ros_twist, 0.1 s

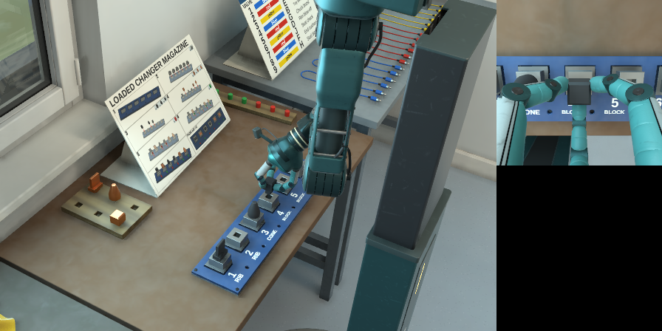R 274 -161 94, 31 0 -95, -48 -86 -16, 26, tips 0 -23 152, 20 11 152, -17 10 151. Base. Camera -282 1099 1264, 34 -69 -63, -88 -48 5

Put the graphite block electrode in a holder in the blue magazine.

twist: {linear: {x: 0.003, y: -0.016, z: -0.050}, angular: {x: 0.00, y: 0.00, z: 0.00}}
gripper: {position: 0.011}
thumb: {thumb_x: 0.000, thumb_y: 0.000, thumb_z: 0.000}
index: {index_x: 0.000, index_y: 0.000, index_z: 0.000}
middle: {middle_x: 0.000, middle_y: 0.000, middle_z: 0.000}
cmd_vel: {linear: {x: 0.000, y: 0.000}, angular: {z: 0.00}}
